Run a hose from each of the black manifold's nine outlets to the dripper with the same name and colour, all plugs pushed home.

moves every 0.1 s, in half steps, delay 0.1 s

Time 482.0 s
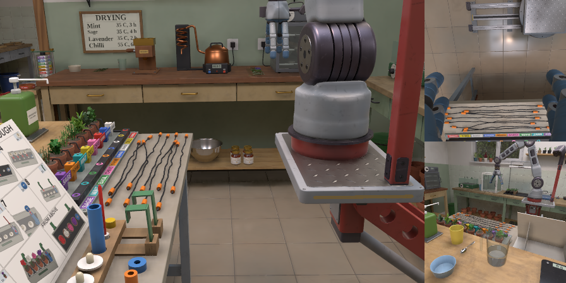C518 R550539583501600499498499400126t518426647i518574647m482574647r482426647e558427502

hold
B500498500
B500492500
B500482500
B500472500
B500464499
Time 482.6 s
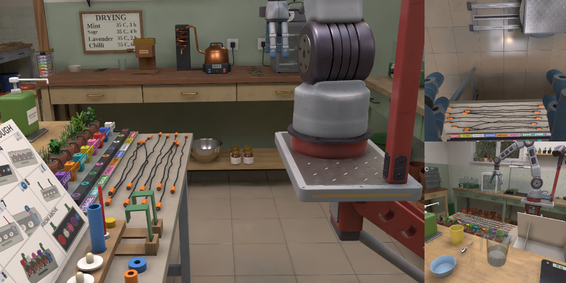C518 R550538585501600499498499400126t518426647i518574647m482574647r482426647e558427505

B500456499
B500449499
B500442500
B500437499
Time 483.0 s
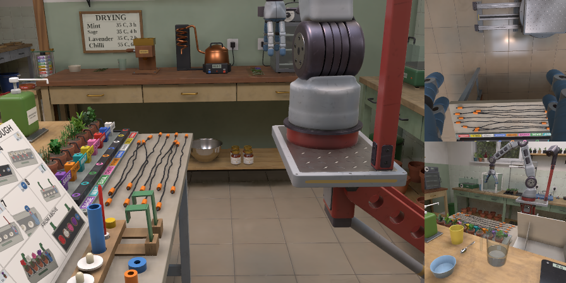C518 R550539602501600499497499400126t518426647i518574647m482574647r482426647e558427522

B500432499
B500428499
B500425500
B500424499
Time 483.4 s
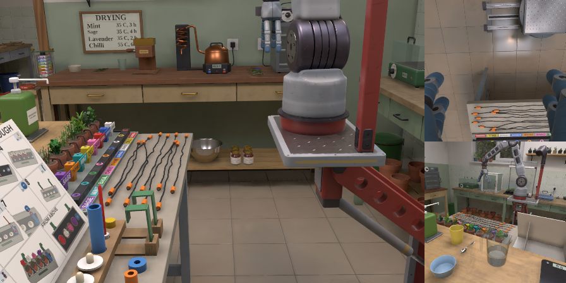C518 R551539633501600499497499400126t518426647i518574647m482574647r482426647e559427557

B501424499
B501425499
B500427499
B500430499
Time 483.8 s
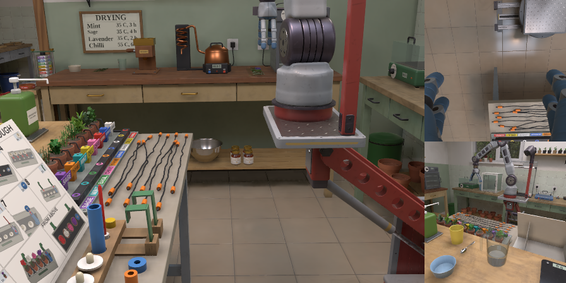C518 R552539664501600499497499400126t518426647i518574647m482574647r482426647e560427587

B501434499
B501439499
B500446499
B500453500
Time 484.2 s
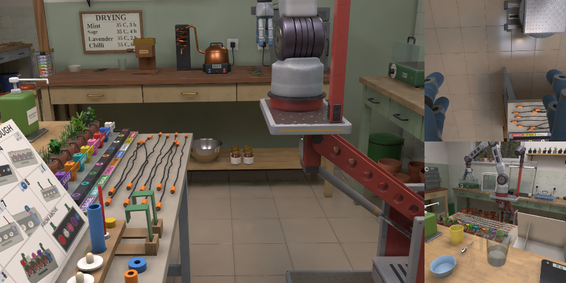C518 R553539690501600499497499400126t518426647i518574647m482574647r482426647e560427612

B500461500
B500469500
B500478499
B501487500
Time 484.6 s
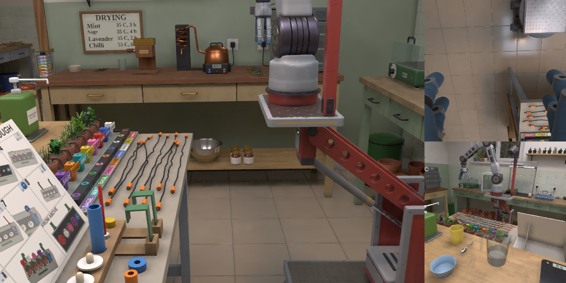C518 R554539704501600499497499400126t518426647i518574647m482574647r482426647e561427624

hold
hold
hold
hold
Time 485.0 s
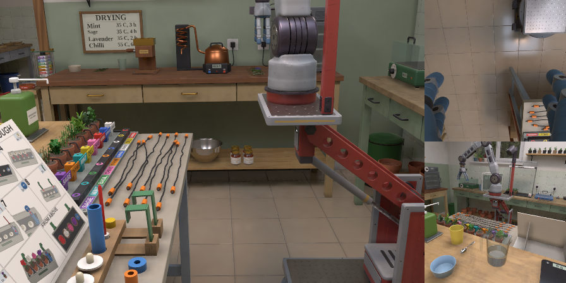C518 R553538707501600499497499400126t518426647i518574647m482574647r482426647e561427627

hold
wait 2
Re494508494
R498500499
Re490512493
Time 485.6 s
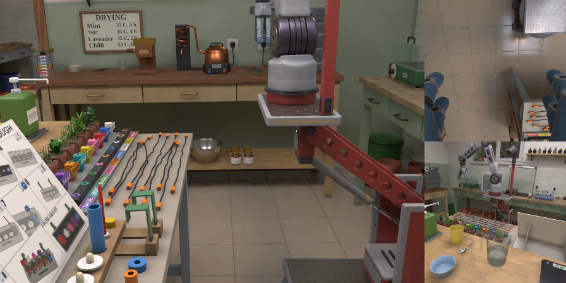C518 R553539707501600499497499400126t518426647i518574647m482574647r482426647e560428626

R502498501501502498500
hold
hold
hold
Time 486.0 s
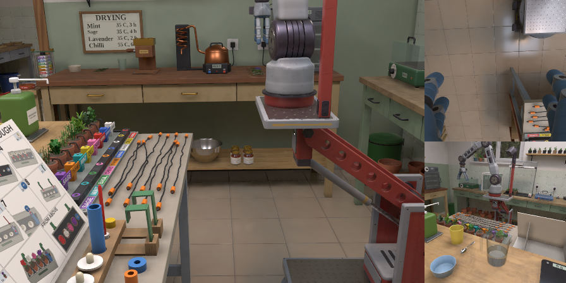C518 R553538707501600500496500400126t518426647i518574647m482574647r482426647e559429625

hold
R484494483496506498500t500502500i500499500m500499500r500501500
R465486463494512494500t500505500i500495500m500495500r500505500
R442478440490520490500t500508500i500492500m500492500r500508500
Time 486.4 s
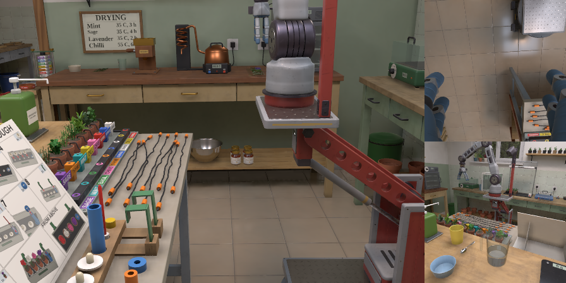C518 R550537704503600497492498400126t518428647i518572647m482572647r482428647e558429623

R428472426488526489500t500510500i500490500m500490500r500510500
R416468415486530488500t500510500i500489500m500489500r500511500
R412466410484530487500t500508500i500489500m500489500r500511500
R407468407484530487500t500506500i500489500m500489500r500511500
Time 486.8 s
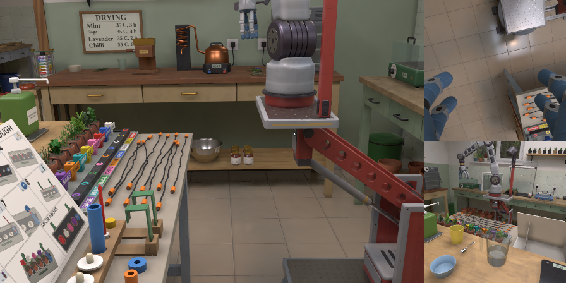C518 R537532690510599489475492403106t518439647i518561647m482561647r482439647e555427617

R407468407483530489500t500505500i500489500m500489500r500511500
R409468407483530489500t500506500i500489500m500489500r500511500
R408468408483530489500t500507500i500489500m500489500r500511500
R407470407484530487500t500508500i500489500m500489500r500511500
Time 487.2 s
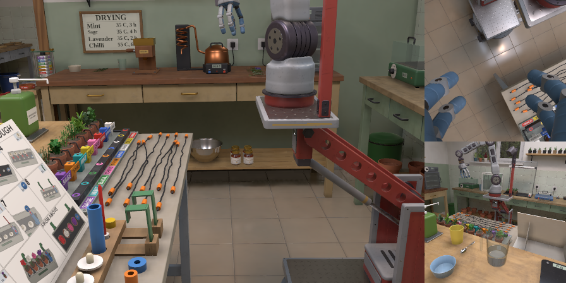C518 R519525671515596477455486412085t518446647i518548647m482548647r482452647e552426611

R407470407484530487500t500508500i500489500m500489500r500511500
R408470408483532489500t500508500i500488500m500488500r500512500
R408470408483532489500t500509500i500488500m500488500r500512500
R406472409482530488500t500508500i500488500m500488500r500512500
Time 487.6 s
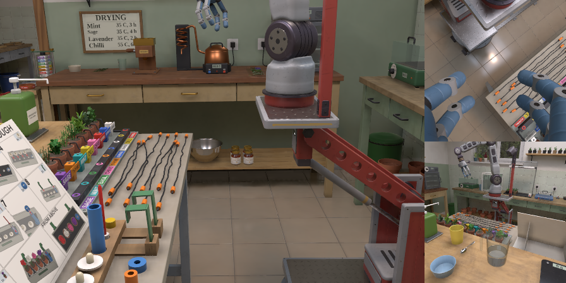C518 R501519652518592464436483425063t518456647i518535647m482535647r482465647e548426608

R406472409482530488500t500509500i500488500m500488500r500512500
R406474409483532489500t500510500i500494500m500494500r500506500
R406474409483532489500t500511500i500494500m500494500r500506500
R406474409483530489500t500511500
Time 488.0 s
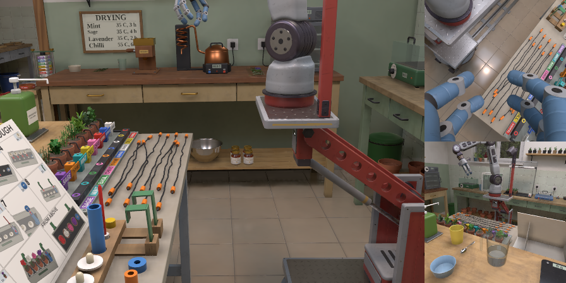C518 R483513633518586452420484442040t518468647i518523647m482523647r482477647e542427608

R406474409483530489500t500502499i500497499m500497499r500503499
R406474409483532489500t500510496i500484494m500484494r500516494
R406474409483532489500t500502500i500499500m500500499r500501500
R405476411483532489500t500503501i500502501m500502501r500498501
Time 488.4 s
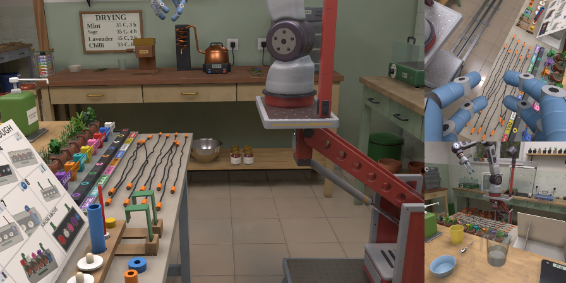C518 R464508615514579440409487461021t518477645i518515645m482515645r482485645e534429608

R407478410483532489500t500501502
R406478412483532489500
R406478412483530489500
R407478415483528489500
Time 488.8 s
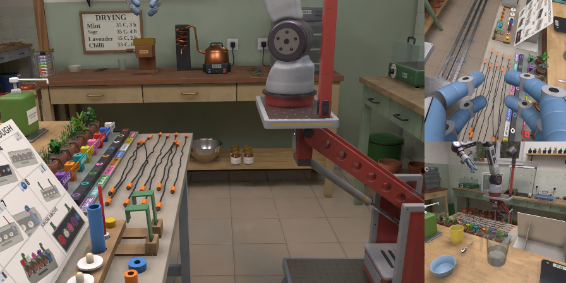C518 R446503596507572431402492482024t518479647i518520647m482520647r482480647e526431606

R414480418485528490500
R429484433489524492500
R448490452491516495500
R469494477494510499500
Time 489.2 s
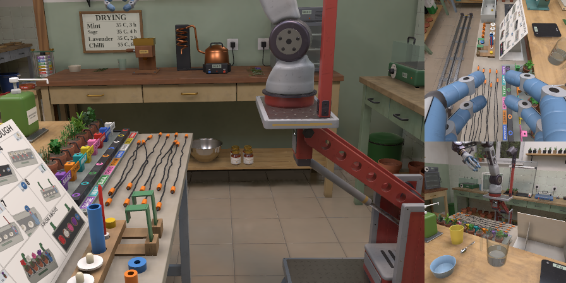C518 R430499581501565424400500499024t518480647i518520647m482520647r482480647e518434604

hold
R497500501
R500500500500500500500
R500500500
hold
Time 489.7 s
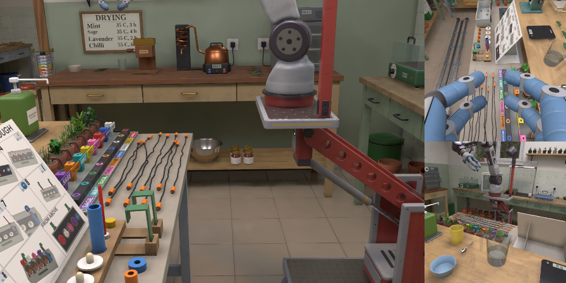C518 R428499579499564423400500502024t518480647i518520647m482520647r482480647e517434603

R499502502
R497506501
R497514501e496510500
R496520500e496518498
R496528500e496524498
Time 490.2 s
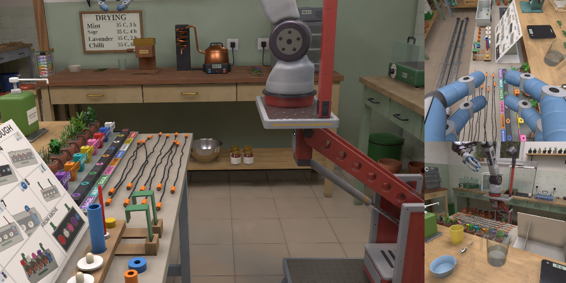C518 R427500579499564423400500502024t518480647i518520647m482520647r482480647e516435604

R500532500e497526496
R500540500e497530496
R500546500e495534497
R500552500e493536496
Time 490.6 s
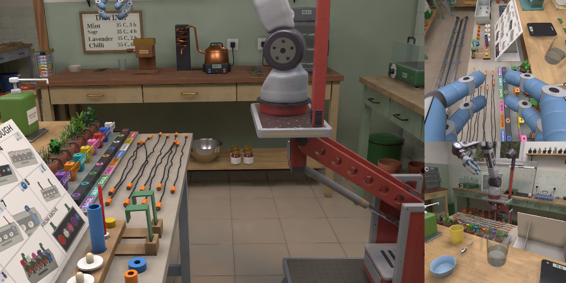C518 R427507579498564423400500502024t518480647i518520647m482520647r482480647e515440603

R500554500e492538498
R500552500e495538497
R500546500e497538496
R500544500e497538496
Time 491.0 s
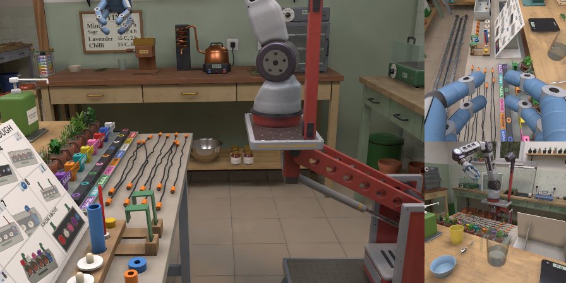C518 R427518579499564423400500502024t518480647i518520647m482520647r482480647e514448602

R500546500e497538496
R500544500e497538496
R500542500e497538496
R500544500e497538496
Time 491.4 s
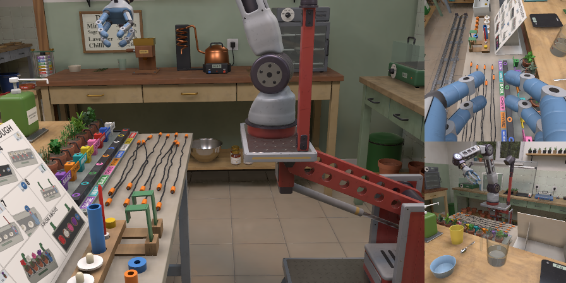C518 R427527579499564423400500502024t518480647i518520647m482520647r482480647e513456602

R502544501e499538497
R502544501e499540497
R500544500e499542497
R500548500e497542496
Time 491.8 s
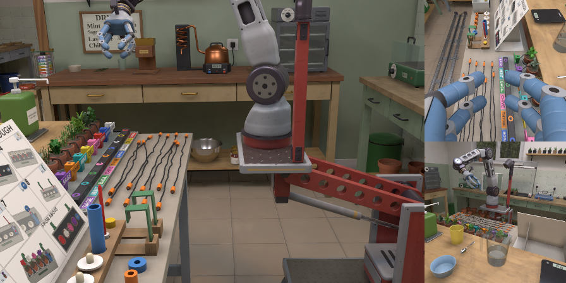C518 R427535579499564423400500502024t518480647i518520647m482520647r482480647e513463601

R500546500e499542497
R502544501e499542497
R502546501e499542497
R502546501e499542497
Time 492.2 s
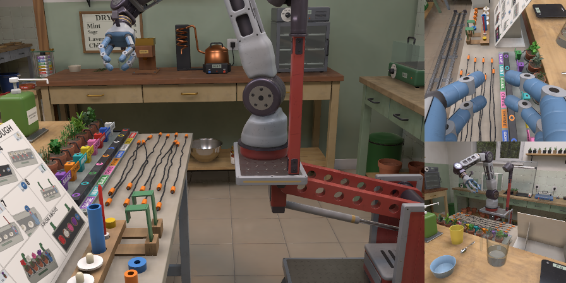C518 R427546579499564423400500502024t518480647i518520647m482520647r482480647e513474601

R501544498e499542497
R501542498e501542498
R500546500e498542499
R500546500e498542499
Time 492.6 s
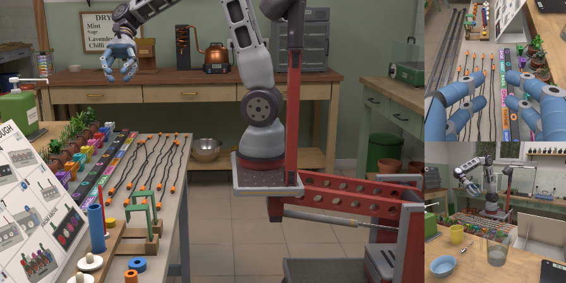C518 R427554579499564423400500502024t518480647i518520647m482520647r482480647e513480601

R500544500e500542500
R503540499e501542498
R502544501e501542498
R502544501e500542500
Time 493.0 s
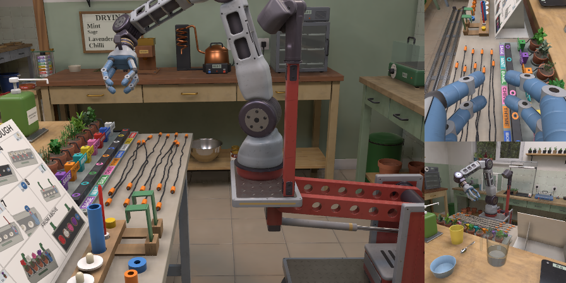C518 R427563579499564423400500502024t518480647i518520647m482520647r482480647e512489600

R500544500e500542500
R500542500e501542498
R500544500e500544500
R500544500e501544498
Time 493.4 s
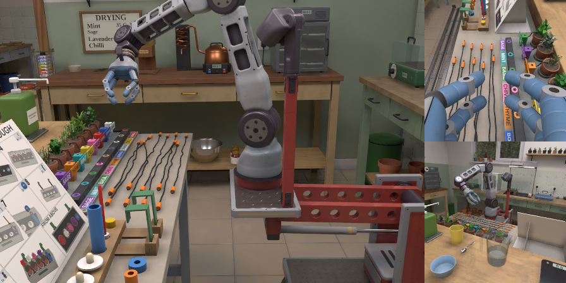C518 R427571579499564423400500502024t518480647i518520647m482520647r482480647e512497600

R501542498e503544499
R501544498e503544499
R502542501e503544499
R502544501e502546501
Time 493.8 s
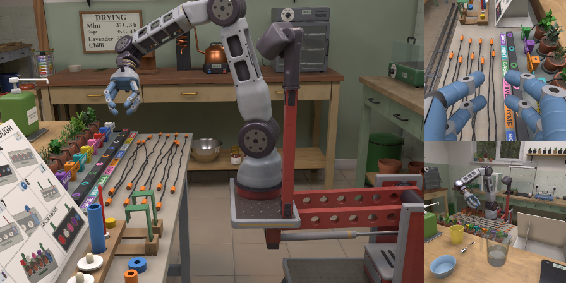C518 R428580579499564423400500502024t518480647i518520647m482520647r482480647e513506600

R500544500e502546501
R500546500e502546501
R500544500e502546501
R500542500e502546501
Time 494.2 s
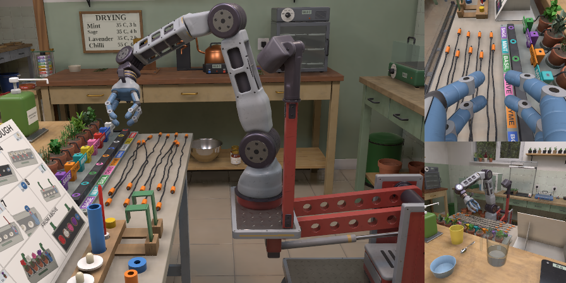C518 R428589579499564423400500502024t518480647i518520647m482520647r482480647e513516600

R500538500e502546501
R500530500e504544500
R500524500e504534500
R498516499e502522501
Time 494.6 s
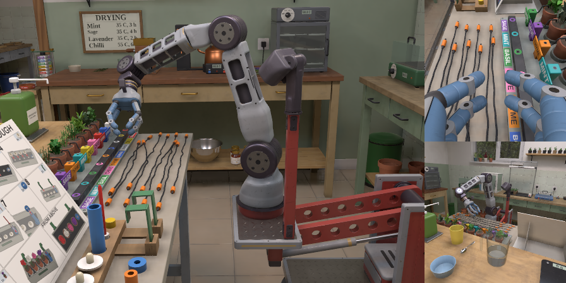C518 R428597579499564423400500502024t518480647i518520647m482520647r482480647e514525600

R500510500
hold
hold
hold
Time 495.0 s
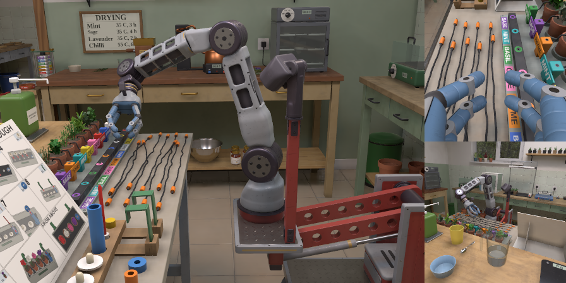C518 R428599579499564423400500502024t518480647i518520647m482520647r482480647e514528600

R500502500
R500512500e500512500
R502526501e502528501
R502540501e504542502
R500540500e504546502
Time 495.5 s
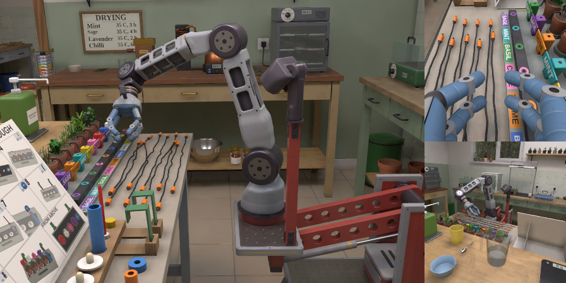C518 R428603579499564423400500502024t518480647i518520647m482520647r482480647e514532601

R498532499e502536501
hold
R497504501
hold
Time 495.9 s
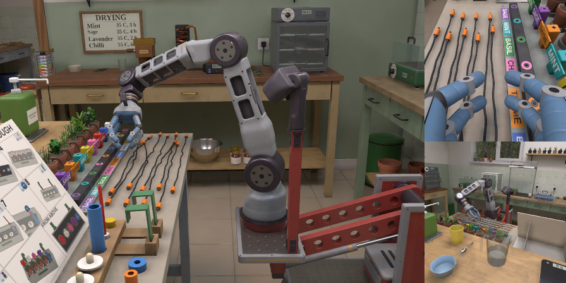C518 R428607579499564423400500502024t518480647i518520647m482520647r482480647e514537601

hold
hold
R503502504
R504502522
R508504549
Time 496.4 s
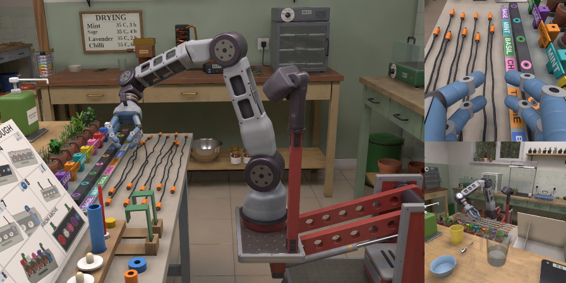C518 R428608580499564423400500502024t518480647i518520647m482520647r482480647e514537601

R511508583
R513510607
R514512623
R514516627
